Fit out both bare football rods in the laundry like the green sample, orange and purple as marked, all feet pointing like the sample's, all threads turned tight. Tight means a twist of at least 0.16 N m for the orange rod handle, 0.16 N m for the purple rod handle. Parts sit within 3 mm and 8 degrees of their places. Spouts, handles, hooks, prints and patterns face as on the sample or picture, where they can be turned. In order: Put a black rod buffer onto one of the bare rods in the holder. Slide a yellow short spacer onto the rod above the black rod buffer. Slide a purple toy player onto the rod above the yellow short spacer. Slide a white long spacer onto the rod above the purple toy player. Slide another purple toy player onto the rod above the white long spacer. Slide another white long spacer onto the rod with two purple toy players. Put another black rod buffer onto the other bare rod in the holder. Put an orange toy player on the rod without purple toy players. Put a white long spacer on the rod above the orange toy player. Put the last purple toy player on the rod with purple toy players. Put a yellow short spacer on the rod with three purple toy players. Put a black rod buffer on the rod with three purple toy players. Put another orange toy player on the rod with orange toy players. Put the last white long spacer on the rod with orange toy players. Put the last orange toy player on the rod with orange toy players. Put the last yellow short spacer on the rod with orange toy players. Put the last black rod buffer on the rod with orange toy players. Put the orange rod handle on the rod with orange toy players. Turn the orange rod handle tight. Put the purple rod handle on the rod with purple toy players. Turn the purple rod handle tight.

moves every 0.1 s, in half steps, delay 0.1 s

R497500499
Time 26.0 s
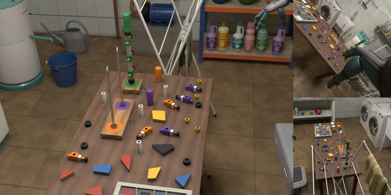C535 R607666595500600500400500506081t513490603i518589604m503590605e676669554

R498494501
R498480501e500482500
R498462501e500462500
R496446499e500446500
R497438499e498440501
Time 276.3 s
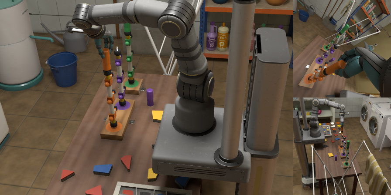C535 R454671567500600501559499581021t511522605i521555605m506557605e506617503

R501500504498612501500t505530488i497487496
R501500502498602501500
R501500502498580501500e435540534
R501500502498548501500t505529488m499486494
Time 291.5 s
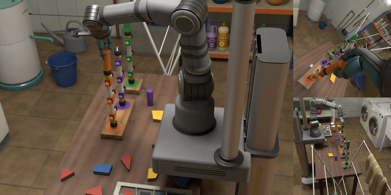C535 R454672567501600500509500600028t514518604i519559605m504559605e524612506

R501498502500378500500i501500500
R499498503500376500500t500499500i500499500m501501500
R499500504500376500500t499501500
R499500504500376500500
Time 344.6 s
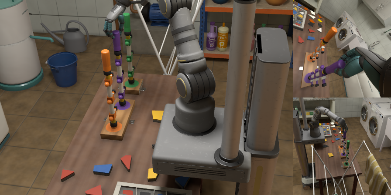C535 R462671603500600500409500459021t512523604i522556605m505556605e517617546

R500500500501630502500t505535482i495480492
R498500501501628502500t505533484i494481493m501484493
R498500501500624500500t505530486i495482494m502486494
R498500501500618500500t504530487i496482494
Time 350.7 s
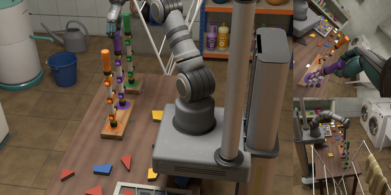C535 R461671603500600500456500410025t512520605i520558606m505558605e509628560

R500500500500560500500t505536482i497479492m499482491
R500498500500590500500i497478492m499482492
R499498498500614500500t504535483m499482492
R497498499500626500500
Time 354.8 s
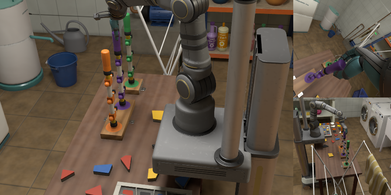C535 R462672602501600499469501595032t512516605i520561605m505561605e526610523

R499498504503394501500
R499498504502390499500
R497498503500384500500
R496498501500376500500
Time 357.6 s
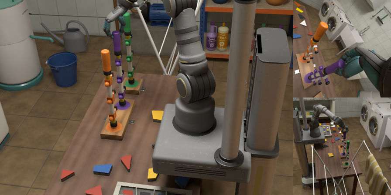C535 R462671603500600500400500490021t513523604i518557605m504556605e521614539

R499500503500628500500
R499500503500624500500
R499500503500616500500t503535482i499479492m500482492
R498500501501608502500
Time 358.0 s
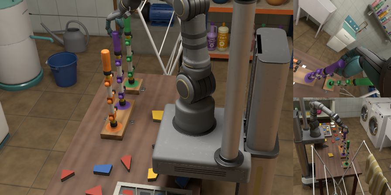C535 R462671603501600500422501562021t514523604i518557605m504556605e527610525

R498500501501606502500
R497500503501608502500t502534483m501483492
R497500503501614502500
R499500504501622502500
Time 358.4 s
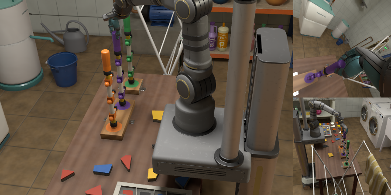C535 R462671603500600500476500597021t513523604i520557605m504556605e525610524

R499498504500628500500t503533484i498480493
R499498504500632500500
R499498504500634500500
R499500504500636500500t504533485i497483494m500484493
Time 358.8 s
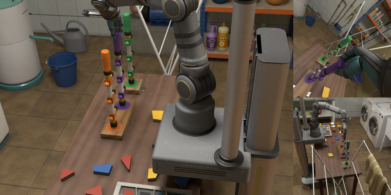C535 R461671603499600500543500591021t511523604i521555605m504556605e518612531

R501500502500634500500t505532485i497484494m500485493
R501500502499614498500t506531487i497485495m500485494e428556570
R501498502499588498500
R503498501497554499500t507530488
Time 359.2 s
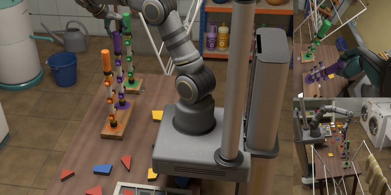C535 R461671603500600501595500531021t509522604i521555605m504556605e501623546

R502498499498526501500t507529488i497486495m500486494
hold
Rt507528489
Ri497486495
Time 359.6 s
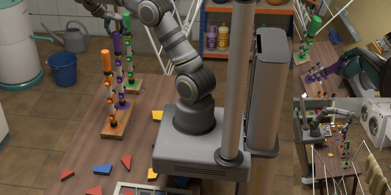C535 R461671603500600501598500520021t510522604i521555605m504556605e500625548

hold
Rt506528489m501487495
Rt503516495i498492497m501493497
Rt500502500i500499500m500499500
R499500503500494500500t499499500i500501500m499501500
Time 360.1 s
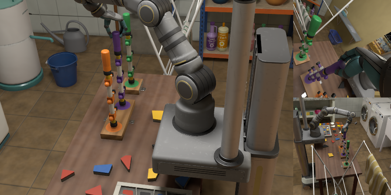C535 R461671603500600501598500520022t511521604i520556605m505556605e500625548

R499500503500482500500t500499500i501501500m499502500
R498500501500462500500t500499500i500502500m499502500
R500498500500438500500t500498500i500503500m500503500
R500498500500412500500t501496500i500504500m500505500
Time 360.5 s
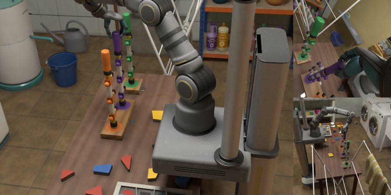C535 R461671603500600501594500534027t511519605i521558605m504559605e503621545

R500498500500392500500t501497500i500503500m501503500
R500500500500380500500t501499500m501501500
R500500500500376500500t501501500i499500500m501499500
R499500498502374499500
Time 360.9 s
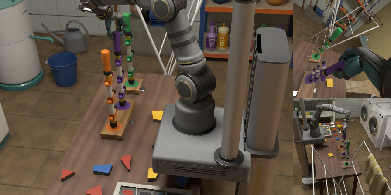C535 R461672603500600500553500585033t512516604i521561605m505562605e516613534

R499498498502372499500
R499498498500376500500
R498498501500382500500
R499498503500390500500
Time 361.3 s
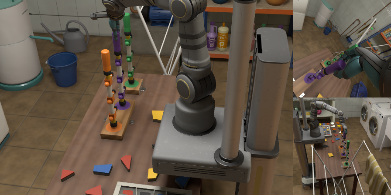C535 R462672602500600499479501598031t512517604i520561605m505561605e526610524

R499498504503394501500
R499498504503396501500
R499498504503392501500
R497498503500384500500
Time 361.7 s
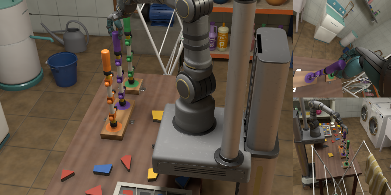C535 R462672603500600500430500571031t512517604i520561605m505561605e527610524

R496498501500376500500
R496498501501372502500
R496500501501370502500e461534599
R498500501500370500500
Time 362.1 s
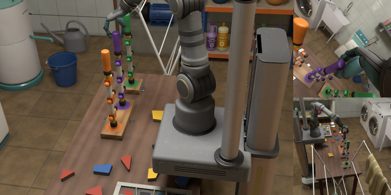C535 R462671603500600501400500497031t512517604i520561605m505561605e520614539

R499500503500372500500
R500500500500372500500
R500502500499384498500
R500502500499406498500
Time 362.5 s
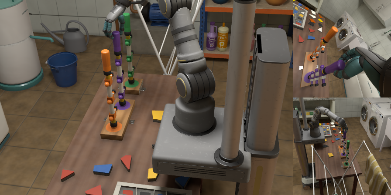C535 R461671603500600501432501427031t512517604i520561605m505561605e512624556

R500500500497436499500
hold
R499498498500488500500
hold
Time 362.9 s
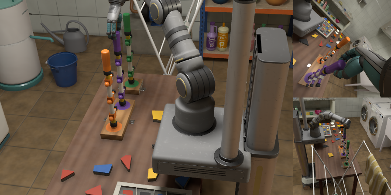C535 R462671603500600500463500407031t512517604i520561605m505561605e508630562

hold
hold
Rt500505500i500495500m500495500
R498500501500504500500
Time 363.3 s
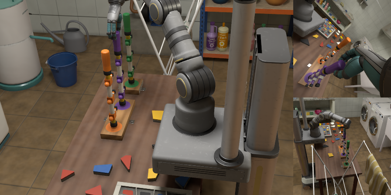C535 R462671603500600501464500407030t512518604i520560605m505560605e508630562

R498500501500508500500t500505500i500494500m500495500
R500500500500516500500t500501500i500498500m500499500
R501500502500532500500t502515496i499492498m500493497
R501500502500552500500t503529489i498485495m499486494
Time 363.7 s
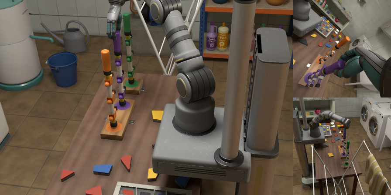C535 R461671603500600501455500411024t512521605i520557606m505558606e509628560

R500500500500582500500t505538481i497480492m499481491
R500498500500608500500t505536482m499482492
R500498500500626500500t505537481i497479492m500481491
R498498501501632502500t505536482
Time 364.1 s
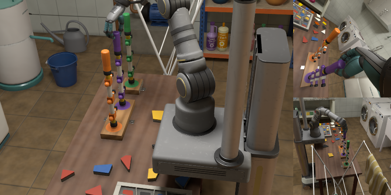C535 R462671603500600501418500442021t513523604i520557605m505557605e514621553

R498500501501632502500
R499500498501632502500
R500500500500628500500t505533484i496482493m497482492
R500500500500624500500t505530487i496484494m496484493
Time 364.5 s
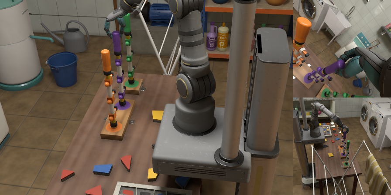C535 R462672603500600500405500530021t511523604i522556605m508557605e524611530

R498500501500616500500t506528488i496485495
R498500501500608500500t506527489m498485494
R496500501501604502500t505528489
R496500501501606502500t504530487i497482494m500485494
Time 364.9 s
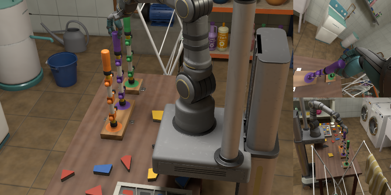C535 R462672603501600500439501579021t513523604i521557605m505556605e527610524

R496500501501610502500
R497500503500618500500
R497500503500626500500
R497500503502632499500
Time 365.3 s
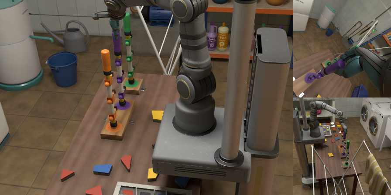C535 R462672603500600500502500600021t513523604i520557605m505556605e524611525

R497500503502634499500
R499500504500634500500
R499500504500632500500i498484495
R499500503500616500500e427558572
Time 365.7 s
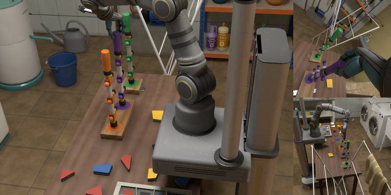C535 R461672603499600501580500560021t512522604i520556605m505556605e507618541

R499500503499592498500t505530488m500486494
R501500502498558501500
Rt507528489i497487495m499486494
Rt509527490
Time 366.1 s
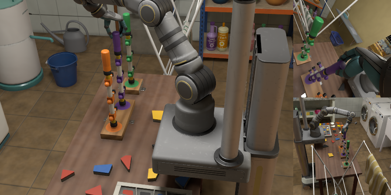C535 R461672603500600501597500523021t508522604i521555605m506557605e500624548

Rt510526491i497489496m499487495
Rt511526490
Rt510523492i498490496m499488495
Rt504510498i499496499m499495498
R500500500500500500500t499500500i500499500m499500500
R500500500500490500500t500499500i500501500m500501500
R500500500500478500500t500499500i500502500m500502500
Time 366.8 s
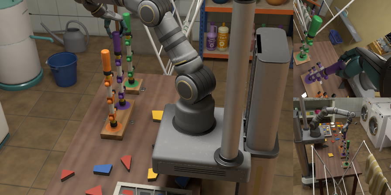C535 R461672603500600501598500522024t507520604i521556605m505558606e500624548

R500498500500454500500t501498500i500502500m500502500
R500498500500428500500t501496500i500504500m500505500
R500498500500402500500t503496500i499504500m500504500
R500498500500384500500t504498500i499503500m500501500
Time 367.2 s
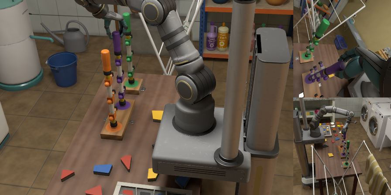C535 R461672603499600500586500551030t508518604i521559605m505561606e507618542

R500498500502374499500t504500500
R500498500502370499500
R499500498502370499500t501501500
R499500498499370498500
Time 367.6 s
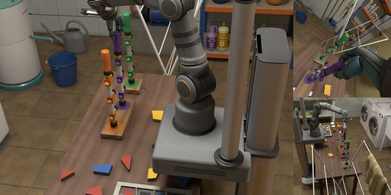C535 R461672603500600500526500596032t512516604i520561605m505561606e521611529

R500500500500376500500
R499498503500384500500
R499498504501392502500
R499498504503394501500
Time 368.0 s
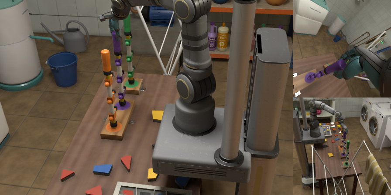C535 R462672602501600499454501589032t512517604i520561605m505561606e527610523

R499498504503394501500
R497498503503386501500
R496498501500380500500
R494498502501388502500
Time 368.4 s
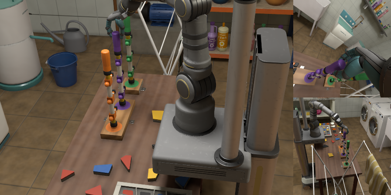C535 R462672603501600500409500542032t512517604i520561605m505561606e524611530

R496498501501410502500
R498500501501442502500
hold
hold
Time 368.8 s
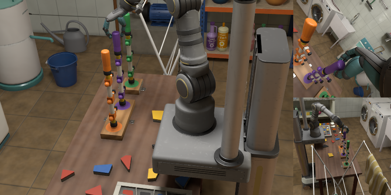C535 R461671603499600501400500494032t512517604i520561605m505561606e521613537

hold
Rt500501500i500498500m500498500
R498500501499504498500t500505500i500495500m500494500
R498500501499508498500i500495500
R500500500500516500500i500495500m500494500
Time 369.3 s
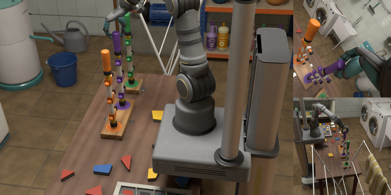C535 R462672603500600501400500491029t512518604i520559605m505559606e520613538

R500500500500532500500t501506499i499497499m500497499
R500500500500548500500t503521494i498490497m499490496
R500500500500554500500t505534486i498483494m499483492
R500500500500554500500t506536482i498481493m499481490
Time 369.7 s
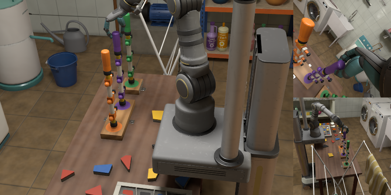C535 R461672603500600500401500512022t510522604i520556605m505556606e523612533

R499498503500556500500t508537482i497480493m499480490
R499498503500556500500t510536482m499479490
R499498504501542502500t513536482
Rt515534484i496484494
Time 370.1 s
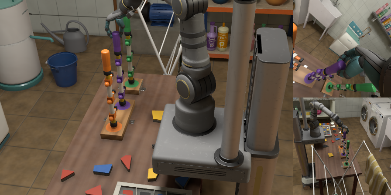C535 R461672603500600500410500544019t504524603i522553605m509556605e526611527

R501498502t516530487i496487495m494483492
Rt517525491i496489496m494485494
Rt517521493i496491497m495487495
Rt513515496i498494498m498490496
